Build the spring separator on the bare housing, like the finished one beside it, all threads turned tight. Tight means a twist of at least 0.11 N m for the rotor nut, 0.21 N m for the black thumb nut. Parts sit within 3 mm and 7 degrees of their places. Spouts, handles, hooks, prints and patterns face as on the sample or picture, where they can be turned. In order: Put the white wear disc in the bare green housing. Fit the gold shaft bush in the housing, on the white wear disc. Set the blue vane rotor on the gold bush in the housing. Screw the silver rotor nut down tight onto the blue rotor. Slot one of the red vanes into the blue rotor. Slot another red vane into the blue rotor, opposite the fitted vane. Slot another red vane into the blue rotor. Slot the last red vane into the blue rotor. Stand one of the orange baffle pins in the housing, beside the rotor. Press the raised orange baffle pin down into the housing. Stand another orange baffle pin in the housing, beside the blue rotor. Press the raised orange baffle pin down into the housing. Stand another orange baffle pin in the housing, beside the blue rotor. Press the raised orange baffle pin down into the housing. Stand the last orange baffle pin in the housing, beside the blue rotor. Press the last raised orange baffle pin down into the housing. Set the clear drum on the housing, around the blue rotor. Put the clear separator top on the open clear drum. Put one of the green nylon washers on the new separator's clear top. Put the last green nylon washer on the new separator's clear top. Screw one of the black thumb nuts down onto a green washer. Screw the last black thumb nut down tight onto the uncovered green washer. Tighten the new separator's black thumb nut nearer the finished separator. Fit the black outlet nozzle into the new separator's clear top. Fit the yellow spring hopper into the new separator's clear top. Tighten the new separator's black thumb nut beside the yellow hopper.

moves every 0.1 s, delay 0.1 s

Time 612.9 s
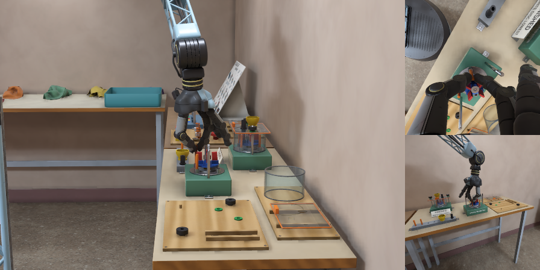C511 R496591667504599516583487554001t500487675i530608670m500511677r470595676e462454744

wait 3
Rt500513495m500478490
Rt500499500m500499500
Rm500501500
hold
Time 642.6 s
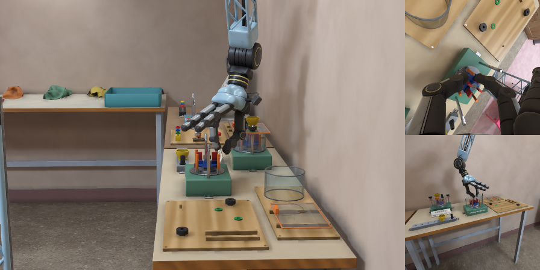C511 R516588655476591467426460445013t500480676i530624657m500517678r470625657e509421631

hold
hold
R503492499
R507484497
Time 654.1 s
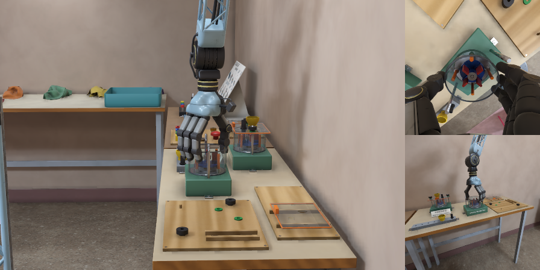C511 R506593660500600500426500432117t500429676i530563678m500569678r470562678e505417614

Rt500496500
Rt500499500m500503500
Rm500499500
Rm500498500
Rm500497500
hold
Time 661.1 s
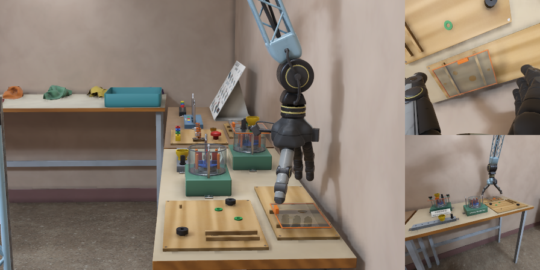C511 R557602589499600501524499597152t500391665i530607667m500607667r470607667e498433594

R512517485500474499500
R508516491500483499500
R504510495500492500500
R502504499
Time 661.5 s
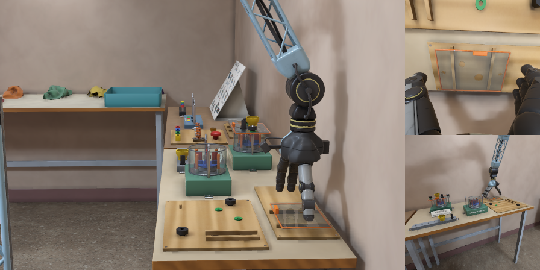C511 R561608584499600501496499600152t500391665i530607667m500607667r470607667e496443589

hold
R500500501499500499500
hold
hold
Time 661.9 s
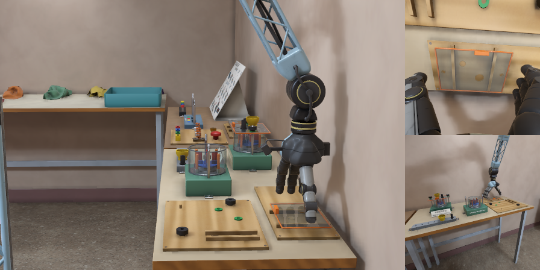C511 R561608584500600500496500600152t500391665i530607667m500607667r470607667e496443590

R498508501
R498515502
R498517502
R500511500
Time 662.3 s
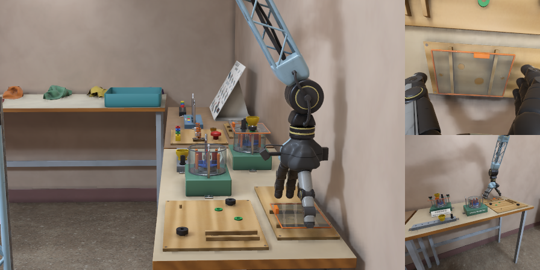C511 R560613584500600500496500600152t500391665i530607667m500607667r470607667e496447590

R499506500
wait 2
R500500500
Rt500503502i500497502m500498502r500497502
Rt500506504i500494504m500495504r500493504
Rt500506504i500494504m500494504r500494504
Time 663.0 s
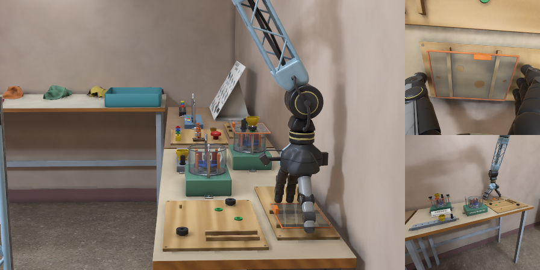C511 R560615584500600500496500600152t500392666i530606668m500606668r470606668e496449591

Rt500505504i500495504m500493505r500495504
Rt500504503i500496503m500494504r500496503
Rt500505503i500495503m500494503r500495503
Rt500507505i500494504m500493504r500494504
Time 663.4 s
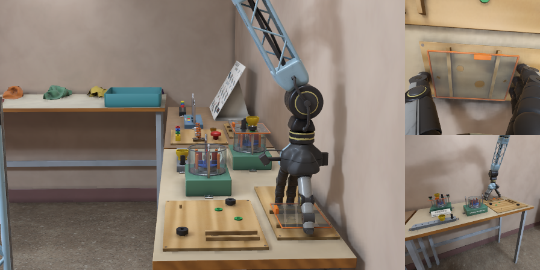C511 R560615584500600500496500600152t500398670i530600673m500599674r470600673e496449591

Rt500501500i500494503m500499500r500495503
Rt500504502i500498501m500499501r500499501
Rt500510504i500497501m500496501r500497501
Rt500516507i500494502m500493503r500494502
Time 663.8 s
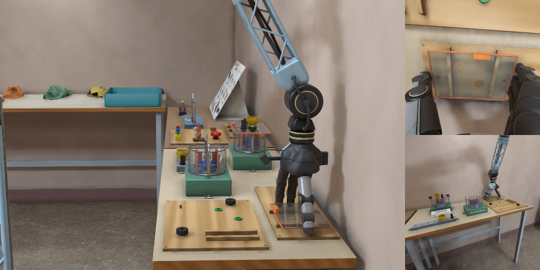C511 R560614584500600500496500600152t500399671i530597674m500597674r470597675e496449590

Rt500517507i500492503m500491503r500492503
R500499501
R500494500m500492504
R500485501
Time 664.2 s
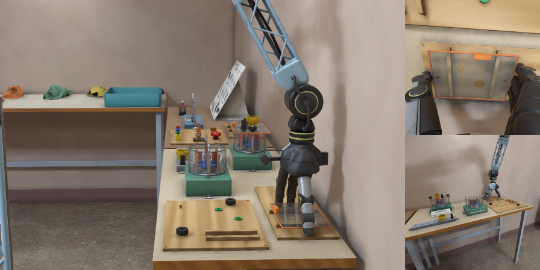C511 R560614584500600500496500600152t500401672i530597674m500596674r470597675e496448591

R497471504m500491504
R492461510
R483456522
R474458534
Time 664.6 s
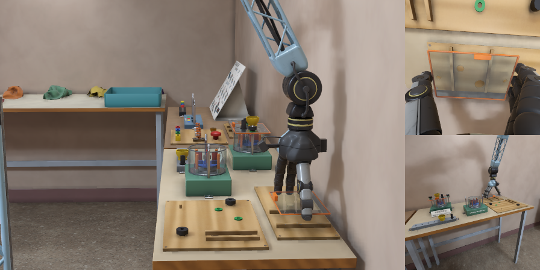C511 R558602587501600500496500600152t500401672i530597674m500597675r470597675e497431592

R468464543
R465471548
R463478550
R462482551
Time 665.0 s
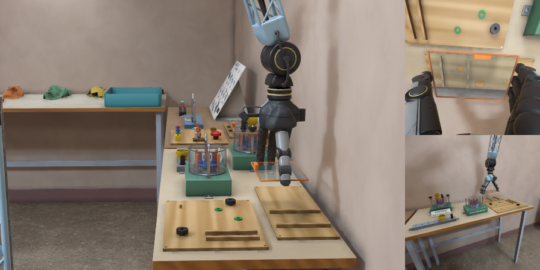C511 R545588605501600500496500600152t500401672i530597674m500597675r470597675e500410605

R461483552
R461483552
R462483551
R462483551
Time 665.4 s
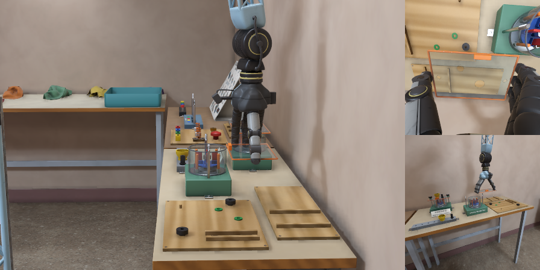C511 R529581626501600500496500600152t500401672i530597674m500597675r470597675e503397627

R462484552
R462487552
R463493550
R466500546
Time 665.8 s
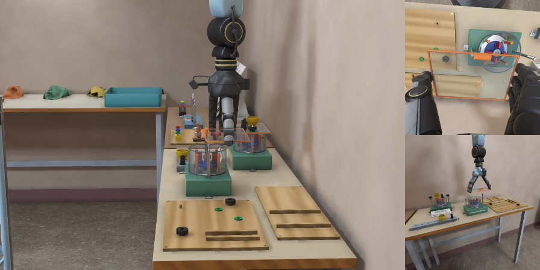C511 R514576648500600500496500600152t500401672i530597674m500597675r470597675e502390652

R476510532
R487516518
R495513505
hold
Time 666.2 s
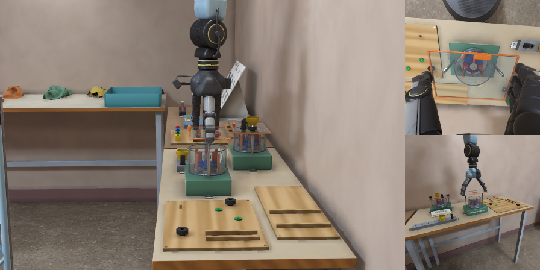C511 R505580660500600500496500600152t500401672i530597674m500597675r470597675e503395665

hold
hold
hold
R500502500t500515507i500491504
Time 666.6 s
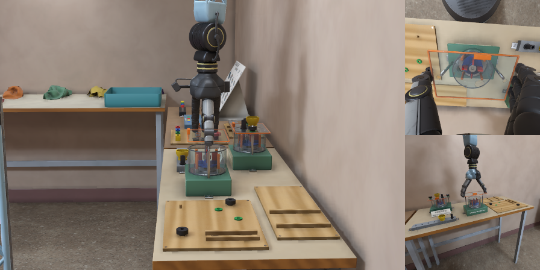C511 R505580660500600500496500600152t500401672i530597674m500597675r470597675e503395664

R500504501
R500505501
R500506500
R499508500
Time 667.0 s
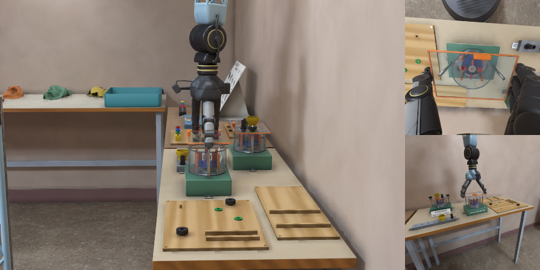C511 R505582660500600500496500600152t500401672i530597674m500596675r470596675e503397665

R499510500
R500511500
R500511500
R500509500
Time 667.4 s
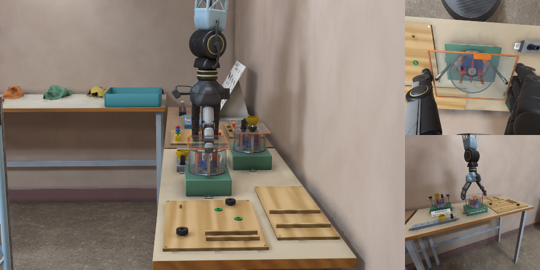C511 R505587660500600500496500600152t500401672i530597675m500596675r470596675e505402665

R500505500
hold
hold
R500501500t500511505i500494503m500493503r500495502
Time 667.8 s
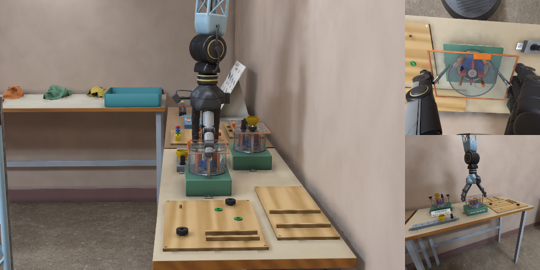C511 R505589660500600500496500600152t500401672i530597675m500596675r470596675e505403666

Rt500504502i500498501m500498501r500498501
R500500500t500499500i500500499m500501500r500501500
Ri500501500
Rt500500499i500501499m500501499r500501499
Rt500500499i500501499m500501499r500501499
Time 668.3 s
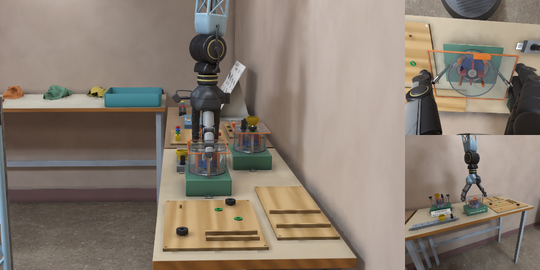C511 R505589660500600500496500600152t500398671i530598674m500598674r470598674e505403666

Rt500498498i500503498m500503498r500503498
Rt500493495i500506496m500506496r500506496
Rt500493495i500506495m500506495r500507495
Rt500495497i500504497r500505496
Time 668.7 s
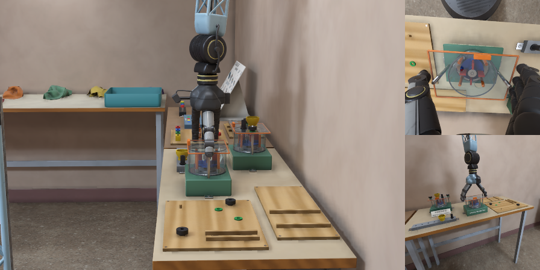C511 R505589660500600500496500600152t500394667i530603670m500603670r470603671e505403666

Rt500498499
hold
Ri500501500m500501500
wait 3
R500490500
R500480499
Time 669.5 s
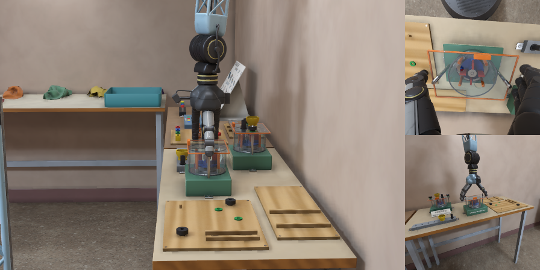C511 R505588660500600500496500600152t500392666i530606669m500606669r470606668e505402665

R501472491
R501470483
R502474480
R502482483
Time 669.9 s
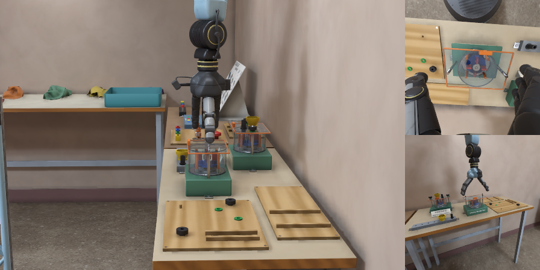C511 R506576655500600500495500600152t500392666i530606669m500606669r470606668e502390659

R501491490
hold
hold
hold
Rt500501501i500501499m500499501r500501500
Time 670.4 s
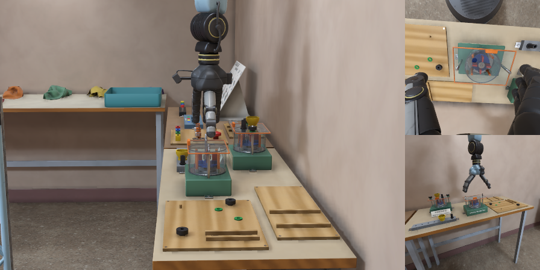C511 R506574652500600500496500600152t500392666i530606669m500606669r470606668e501388656

Rt500505503i500506497m500496503r500506497
Rt500510506i500508496m500490506r500512493
Rt500513508i500511494m500487508r500515491
Rt500511507i500513491m500489507r500509494
Rr500504497
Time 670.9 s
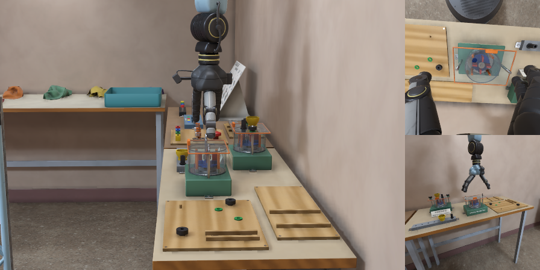C511 R506574652500600500496500600152t500402673i530616663m500595675r470620660e501388656

Rr500504497
Rr500503498
Ri500501499r500502498
R500499498t500504500m500496500
